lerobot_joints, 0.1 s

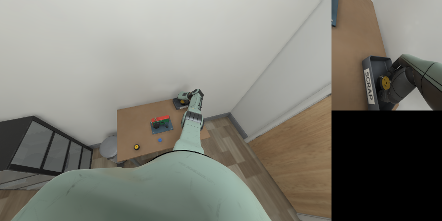R joints -6 49 28 41 -57 -101, 803 194 28, 33 -1 -94, 11 99 3, 32, tips 19 21 149, 20 91 150, 8 54 76, -14 51 67. Torso joints 634. Base. Head 26 54. Camera 96 32 854, 53 26 -81, 44 -90 0
{"j1.pos": -6.2, "j2.pos": 49.1, "j3.pos": 27.9, "j4.pos": 41.3, "j5.pos": -56.5, "j6.pos": -100.7, "grip.pos": 28, "thumb_x.pos": 18.8, "thumb_y.pos": 21.4, "thumb_z.pos": 148.7, "index_x.pos": 19.6, "index_y.pos": 91.4, "index_z.pos": 150.1, "middle_x.pos": 8.0, "middle_y.pos": 53.7, "middle_z.pos": 75.6, "ring_x.pos": -13.5, "ring_y.pos": 51.4, "ring_z.pos": 67.0, "t1.pos": 633.5, "forward.pos": 0.0, "left.pos": 0.0, "turn_left.pos": 0.0, "pan.pos": 25.9, "tilt.pos": 54.0}

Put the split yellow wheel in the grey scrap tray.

{"j1.pos": -6.2, "j2.pos": 49.0, "j3.pos": 28.0, "j4.pos": 41.3, "j5.pos": -56.6, "j6.pos": -100.7, "grip.pos": 28, "thumb_x.pos": 19.8, "thumb_y.pos": 21.5, "thumb_z.pos": 148.7, "index_x.pos": 19.3, "index_y.pos": 91.8, "index_z.pos": 150.2, "middle_x.pos": 8.0, "middle_y.pos": 53.2, "middle_z.pos": 76.4, "ring_x.pos": -13.5, "ring_y.pos": 50.6, "ring_z.pos": 67.5, "t1.pos": 633.5, "forward.pos": 0.0, "left.pos": 0.0, "turn_left.pos": 0.0, "pan.pos": 25.9, "tilt.pos": 54.0}
